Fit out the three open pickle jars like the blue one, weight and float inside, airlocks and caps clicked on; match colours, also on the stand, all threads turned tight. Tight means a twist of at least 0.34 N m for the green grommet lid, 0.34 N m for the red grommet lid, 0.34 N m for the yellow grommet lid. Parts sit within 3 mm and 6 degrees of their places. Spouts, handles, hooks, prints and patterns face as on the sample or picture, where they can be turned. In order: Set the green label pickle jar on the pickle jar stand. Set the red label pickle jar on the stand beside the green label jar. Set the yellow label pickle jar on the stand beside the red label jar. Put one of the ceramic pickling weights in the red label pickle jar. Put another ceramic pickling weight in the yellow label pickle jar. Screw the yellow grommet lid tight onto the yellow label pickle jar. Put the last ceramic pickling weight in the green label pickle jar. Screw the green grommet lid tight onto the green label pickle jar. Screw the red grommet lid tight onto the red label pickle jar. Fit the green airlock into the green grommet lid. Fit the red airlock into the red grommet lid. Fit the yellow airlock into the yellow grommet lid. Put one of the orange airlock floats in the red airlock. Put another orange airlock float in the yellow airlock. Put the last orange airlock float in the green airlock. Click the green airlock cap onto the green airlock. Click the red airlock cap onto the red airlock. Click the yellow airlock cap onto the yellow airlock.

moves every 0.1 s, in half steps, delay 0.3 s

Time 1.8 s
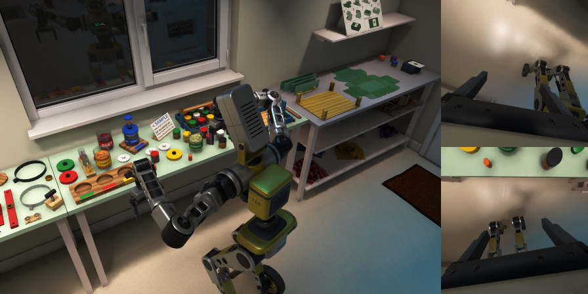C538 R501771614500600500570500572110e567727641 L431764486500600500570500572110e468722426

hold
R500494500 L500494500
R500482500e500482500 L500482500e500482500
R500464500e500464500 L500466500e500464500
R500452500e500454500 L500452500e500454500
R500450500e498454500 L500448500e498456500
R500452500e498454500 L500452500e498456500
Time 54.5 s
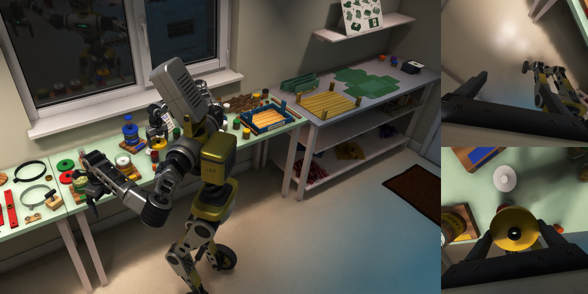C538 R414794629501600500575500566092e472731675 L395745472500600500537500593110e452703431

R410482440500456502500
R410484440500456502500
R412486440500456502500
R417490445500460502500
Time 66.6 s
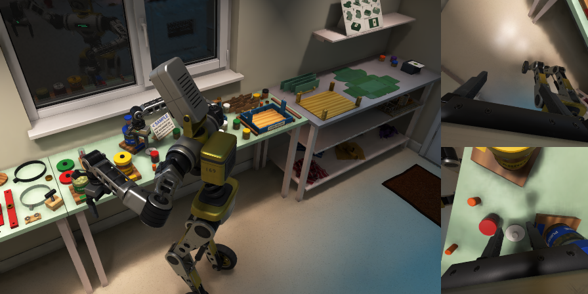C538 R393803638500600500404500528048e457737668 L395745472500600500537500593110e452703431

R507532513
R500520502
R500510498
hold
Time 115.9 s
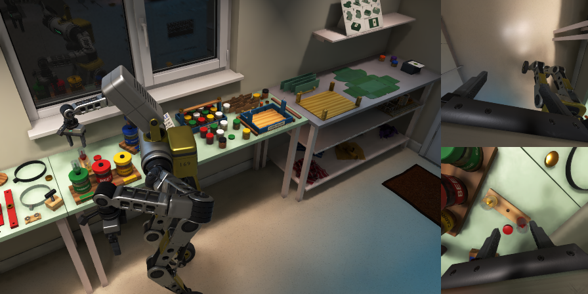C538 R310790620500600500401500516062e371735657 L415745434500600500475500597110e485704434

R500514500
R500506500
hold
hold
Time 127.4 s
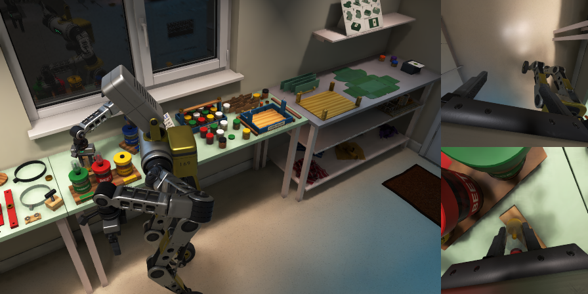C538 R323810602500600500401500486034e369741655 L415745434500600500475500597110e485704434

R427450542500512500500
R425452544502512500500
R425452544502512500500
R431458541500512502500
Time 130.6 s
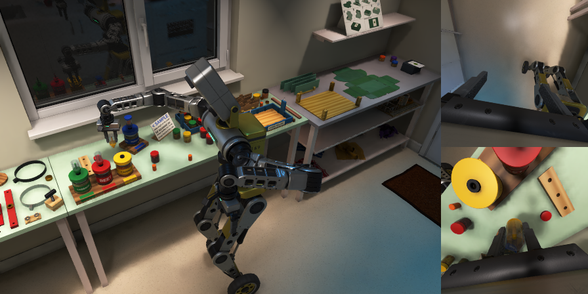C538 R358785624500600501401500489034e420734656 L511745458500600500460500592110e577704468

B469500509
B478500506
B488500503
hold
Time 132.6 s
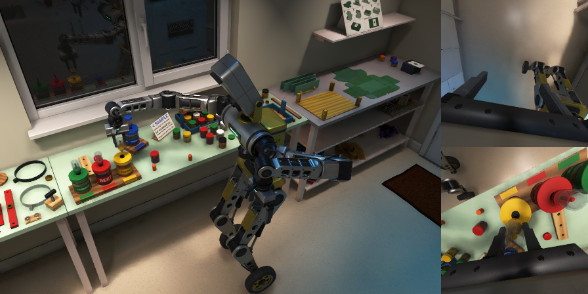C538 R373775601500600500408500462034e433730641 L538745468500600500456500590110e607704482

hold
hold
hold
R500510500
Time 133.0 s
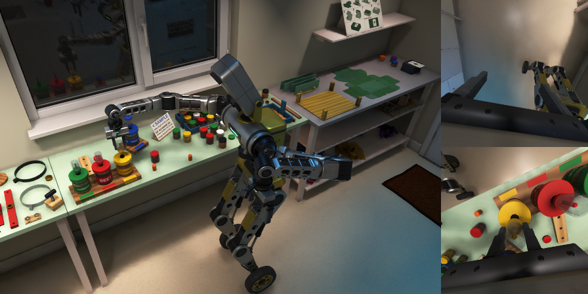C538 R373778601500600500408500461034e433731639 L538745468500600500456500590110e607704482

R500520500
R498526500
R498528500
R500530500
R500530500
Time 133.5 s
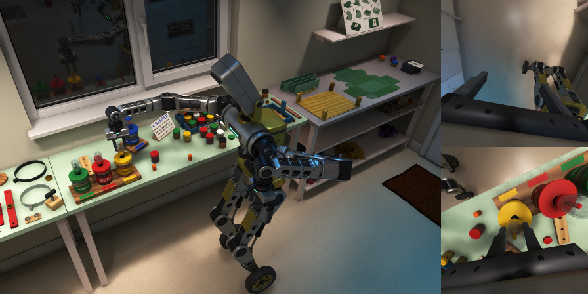C538 R373781601500600500408500461034e433732640 L538745468500600500456500590110e607704482

R500532500
R500540500
R500542500
hold
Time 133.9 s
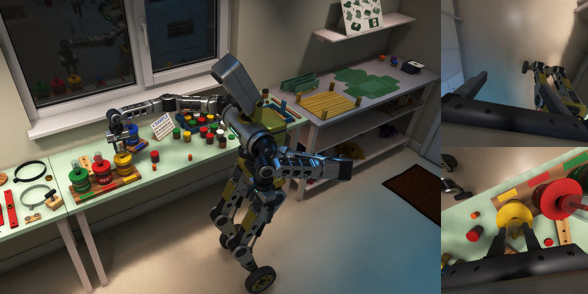C538 R373784601500600500408500461034e433734640 L539745468500600500456500590110e607704482

R500532500
R500520500
R500508500
R500498500
R500494500
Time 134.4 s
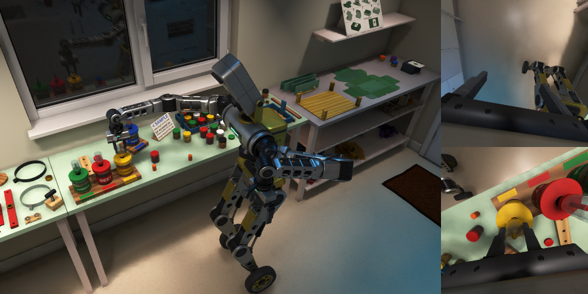C538 R373784601500600500408500461034e433734639 L539745468500600500456500590110e608704482

hold
hold
R502494500500500500522
hold
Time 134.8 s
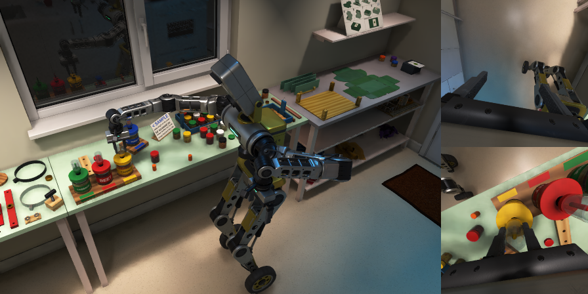C538 R373784601500600500408500461034e433734640 L538745468500600500456500590110e607704482

hold
hold
R498494500
R500480500
R500458500
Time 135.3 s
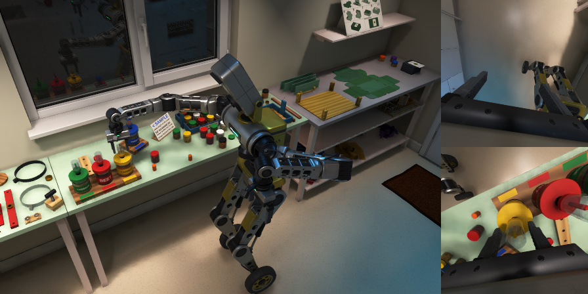C538 R373783601500600500408500461056e433733640 L538745468500600500456500590110e607704482

R500436500
R508432501498488500500
R522448502494466497500
R543476511491446493500
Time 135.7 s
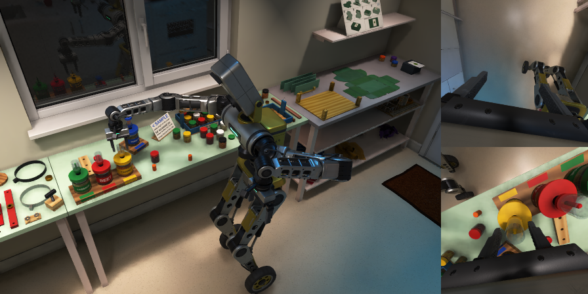C538 R373779601500600500408500461056e433731640 L538745468500600500456500590110e607704482

R567500517489430489500
R584520523487422487492
R596532524490422485500
R602540527492422483500
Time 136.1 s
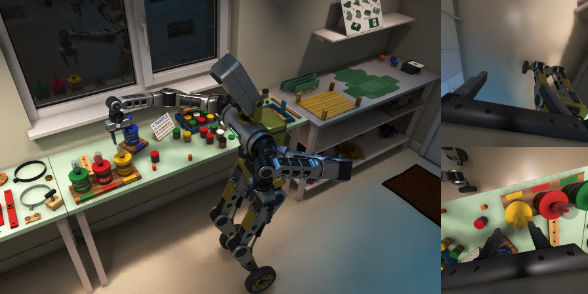C538 R377768602503600497419500441056e434727644 L538745468500600500456500590110e607704482

R603546529494422481500
R603550531496422481500
R603552533500424482500
R603554533502426482500
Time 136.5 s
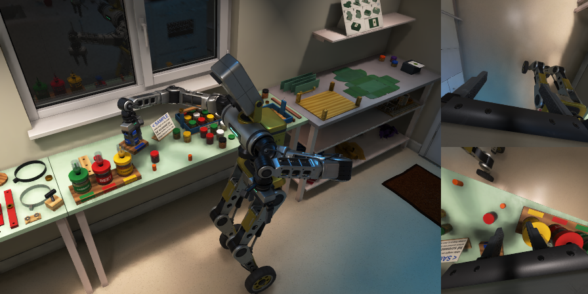C538 R397774607516599494464500407048e439733660 L538745468500600500456500590110e607704482

R601554535504428482500
R599554537506428483500
R597554537508428485500
R595556536509430487500e513512513
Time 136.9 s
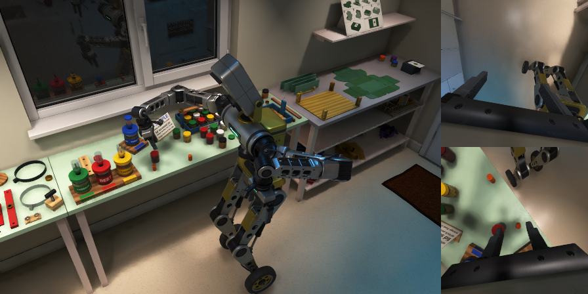C538 R419784614528596506520501402048e445737669 L538745468500600500456500590110e607704482

R591556536511432487500e509512511
R584554537511436489500e506514503
R577554534511442493500
R557548530509458495500
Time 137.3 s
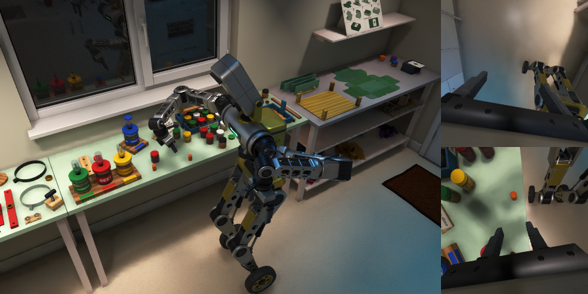C538 R440796622529592528568501426048e448740674 L538745468500600500456500590110e607704482

R530538521504480496500
R511524513
R503514506500500500500
hold
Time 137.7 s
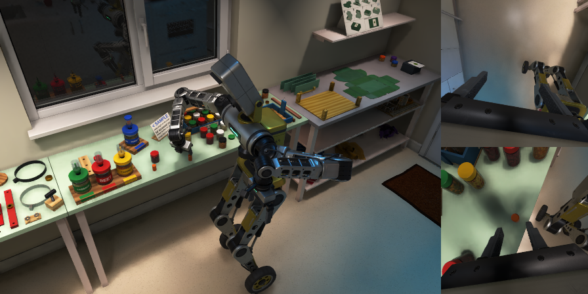C538 R456808629519587545592501461048e450744675 L538745468500600500456500590110e607704482

hold
R500500500
hold
hold
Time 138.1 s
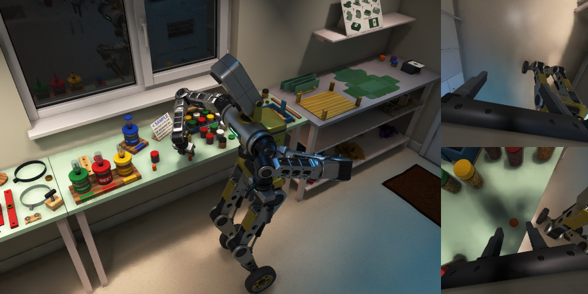C538 R458811631518587546593500463048e450745675 L538745468500600500456500590110e607704482

R499506506
R501514512
R504522517
R506526517
R504524515
R503518510
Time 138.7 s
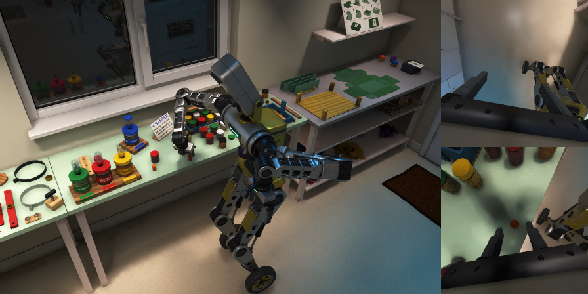C538 R458813633518587546593500463048e451745676 L538745468500600500456500590110e607704482

hold
R502502502
hold
R500500500500500500470
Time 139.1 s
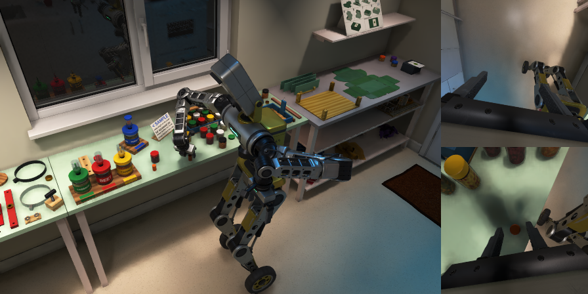C538 R459818636518587546593500463048e453745678 L538745468500600500456500590110e607704482

hold
hold
hold
R498496498500498500500
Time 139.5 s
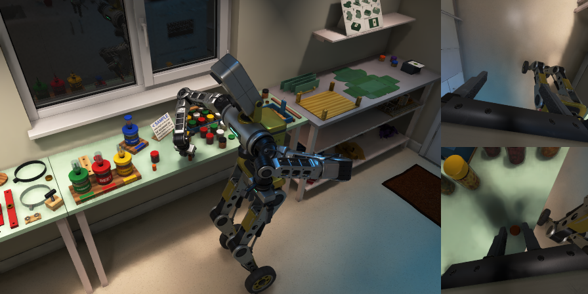C538 R459818636518587546593500463021e453745678 L538745468500600500456500590110e607704482

R494486497500496500500
R478472498500488500500
R454462497500478500500
R432454499500472500500
R415450503500466500500
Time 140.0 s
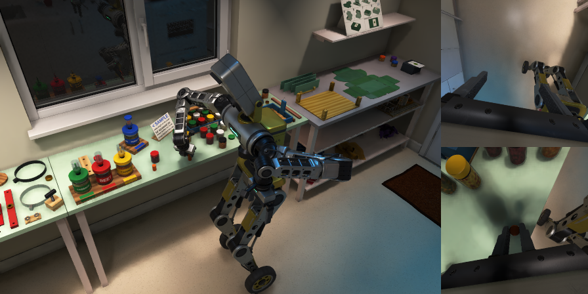C538 R458816635518587546593500464021e453745678 L538745468500600500456500590110e607704482

R407448506500464500500
R405448508500464500500
R405448508500464500500
R403450508500462500500
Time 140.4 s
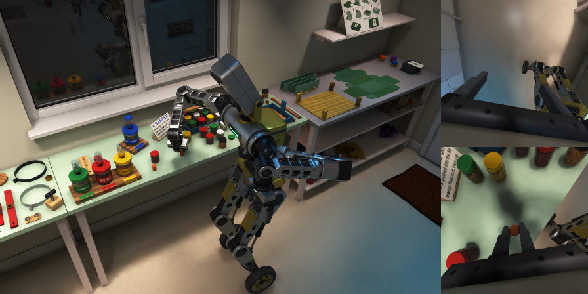C538 R445807635508587549599500483021e451742677 L538745468500600500456500590110e607704482

R403450506500462502500
R405452502502462502500
R408452494502462500500
R411450488500462500500
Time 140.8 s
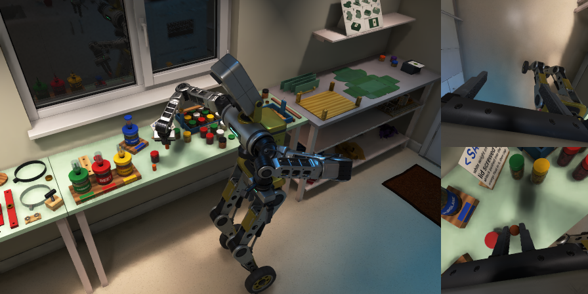C538 R424796637495587549599500510021e450737677 L538745468500600500456500590110e607704482

R414450481500462500500e484478482
R418450475500464500500
R421450467500464500500
R424452462500462502500
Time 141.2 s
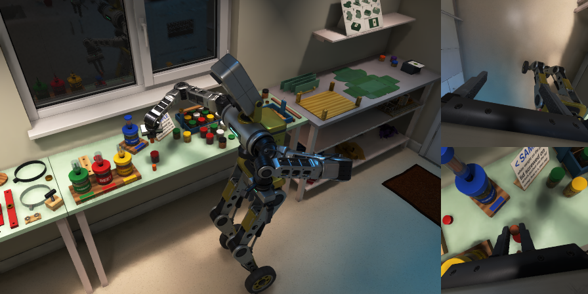C538 R404785636482587546593500537021e448734674 L538745468500600500456500590110e608704482

R427450454500462502500
R429450446500462500500
R432450438500462500500
R435450433500464502500
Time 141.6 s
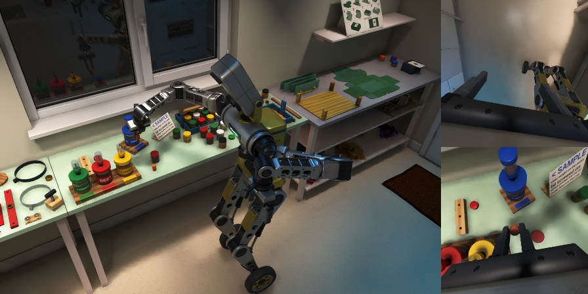C538 R387775629470587539579500561021e443730668 L538745468500600500456500590110e608704482

R439450429500464502500
R442452425500462500500
R442456421500462500500
R442462419500464502500
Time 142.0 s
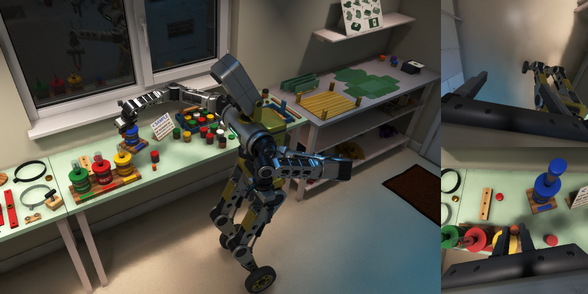C538 R372764616461587529560500580021e438726657 L538745468500600500456500590110e608704482

R444474420500464502500
R446486424500464502500
R453510435500470502500
R465538452500478500500
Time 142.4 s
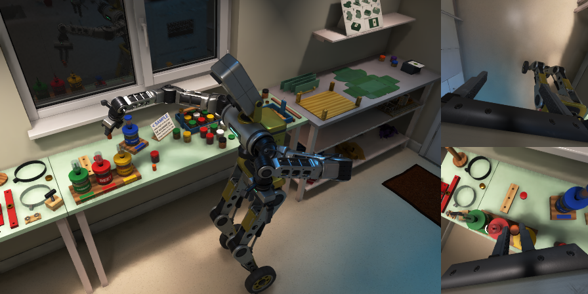C538 R359754600454587518536500593021e434722641 L538745468500600500456500590110e608704482

R479552472500486500500
R491546489
R498534498500498502500
R500518500
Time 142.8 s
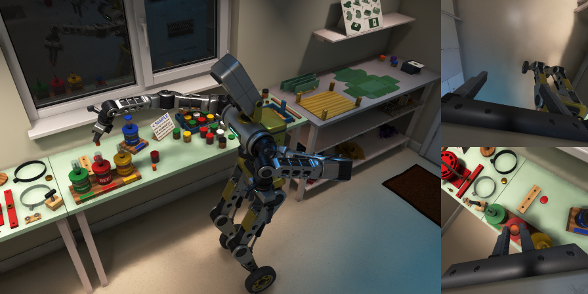C538 R350756586451587507515500599021e433721625 L538745468500600500456500590110e608704482

R500508500
hold
hold
hold
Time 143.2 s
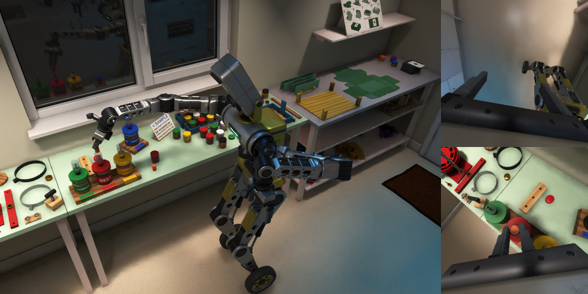C538 R348763584451587506512500599021e433725624 L538745468500600500456500590110e608704482

R500510500
R498522500
R498530502
R500532500
R500530500
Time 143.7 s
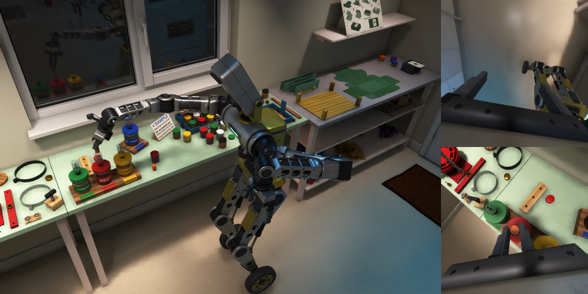C538 R348764584450587505512501599021e433725625 L538745468500600500456500590110e607704482

R500524500
R500514500
R500504500500500500521
hold
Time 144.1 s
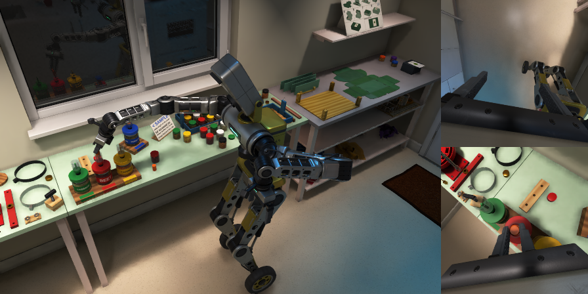C538 R348771584451587506512500599021e432728625 L538745468500600500456500590110e607704482

hold
hold
R500498500
R500486500
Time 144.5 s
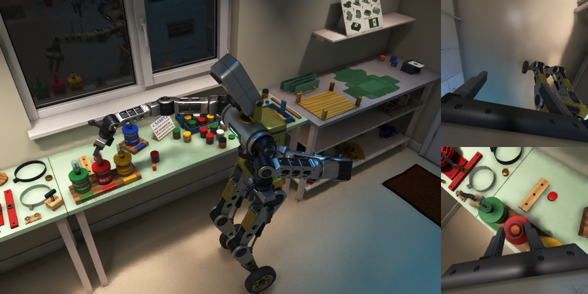C538 R348772584451587506512500599042e432729625 L538745468500600500456500590110e607704482

R504474500500502498500
R521464508499510490500
R544462519498518482506
R571474534494522477500
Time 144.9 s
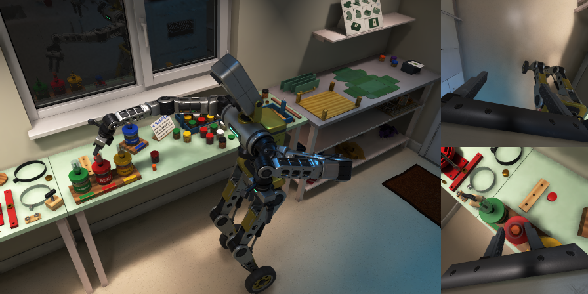C538 R348770584451587506512500599042e432729625 L538745468500600500456500590110e607704482

R594492544493524475500
R603506549493526475500
R607516550493526475500
R609526548492524477500
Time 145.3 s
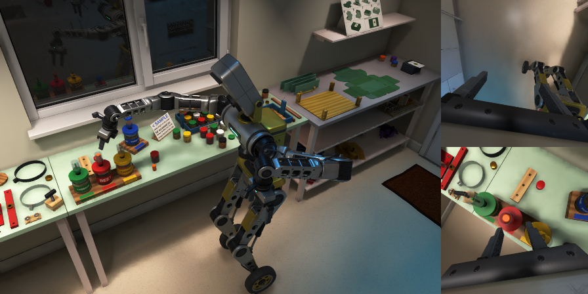C538 R360764589463593509525501597048e432725630 L538745468500600500456500590110e607704482

R607532548490522477500
R602544545490522479500
R596556543490522481500
R587572536490518483500
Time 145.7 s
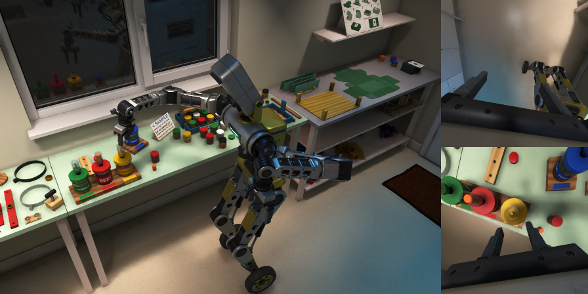C538 R382768600481598508542501591048e435727649 L538745468500600500456500590110e607704482

R573584530492516485500
R558598524493512487500
R544604517495510489500
R529604511497506494500
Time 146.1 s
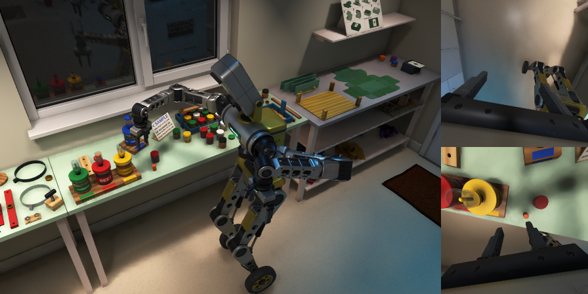C538 R402780608494600503555501584048e442733666 L538745468500600500456500590110e607704482

R515596508
R506576505
R502552500498500500500
R500528498
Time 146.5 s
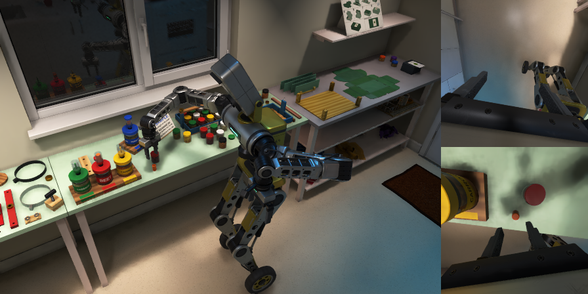C538 R410802612500600500560500580048e447739673 L538745468500600500456500590110e607704482

R500512500
R500504500
hold
hold
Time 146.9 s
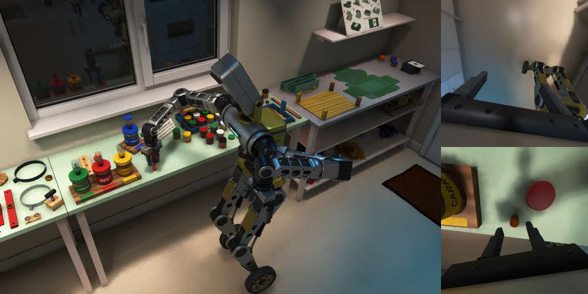C538 R411812612500600499560501580048e448743672 L538745468500600500456500590110e607704482

R498512502
R498524502
R500528500
R502524500
R500514500
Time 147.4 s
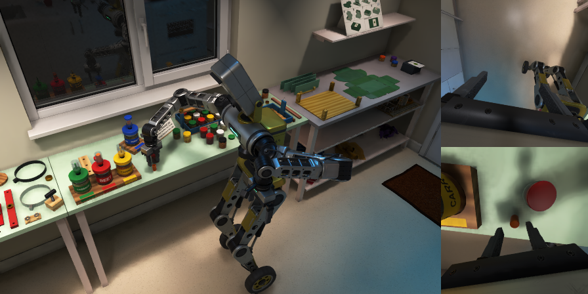C538 R410813612500600499560501580048e448744672 L538745468500600500456500590110e607704482

R500504500
R500500500
R500500500500500500470
hold
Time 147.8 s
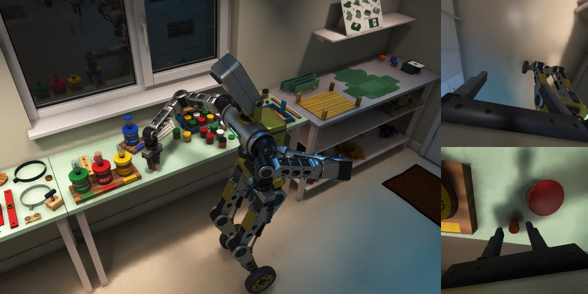C538 R410818612500600499560500580048e448745672 L538745468500600500456500590110e607704482

hold
hold
R500498500
R500488500
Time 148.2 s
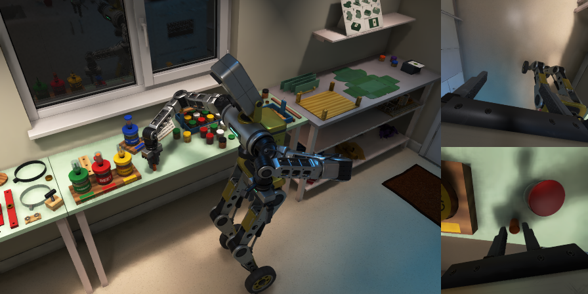C538 R410818612500600499560500580021e448745671 L538745468500600500456500590110e607704482

R500472500
R498448500
R496428500e497470506
R490412497
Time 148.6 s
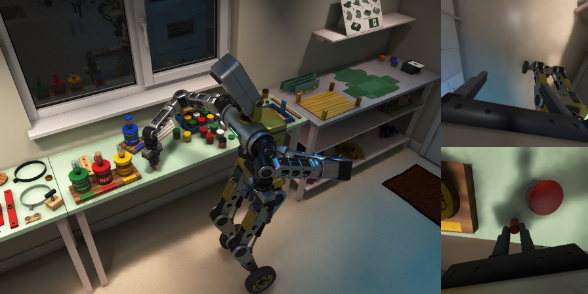C538 R410817612500600499560501580021e448745672 L538745468500600500456500590110e607704482

R484402496
R479400494
R469402491
R457406485
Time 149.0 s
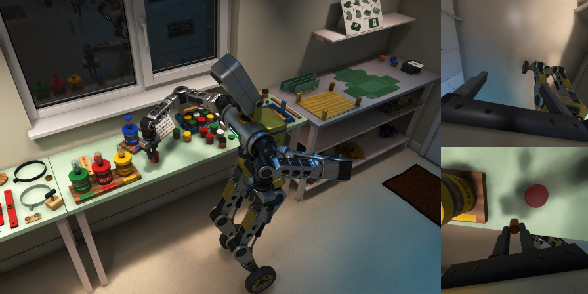C538 R409800612500600499560501580021e447740673 L538745468500600500456500590110e607704482

R447412484
R436424481
R424434478
R418442475
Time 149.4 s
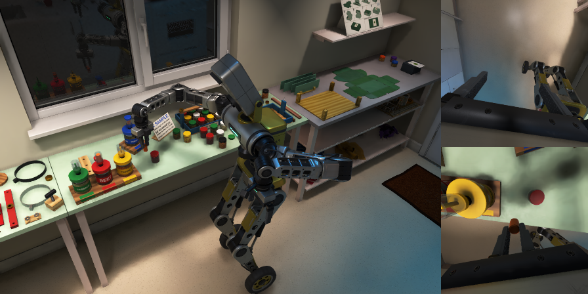C538 R401779609500600499560501580021e444734669 L538745468500600500456500590110e607704482

R414450475
R420462477
R432476481
R457498487
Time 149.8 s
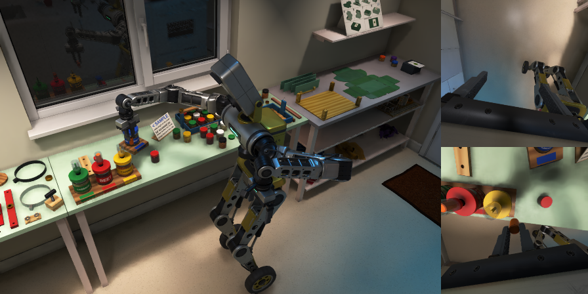C538 R385765604501600499560500580021e437729655 L538745468500600500456500590110e607704482

R480518496
R492522501
R498512502
R500504500
